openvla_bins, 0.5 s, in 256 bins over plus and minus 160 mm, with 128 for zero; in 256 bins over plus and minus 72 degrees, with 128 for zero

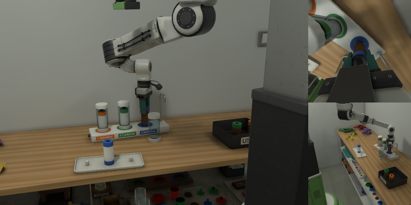R -47 37 1607, 2 96 28, 36 -27 89, 40. Base. Camera 613, -2 -96 -28

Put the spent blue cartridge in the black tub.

129 81 114 128 129 128 1 128 128 128
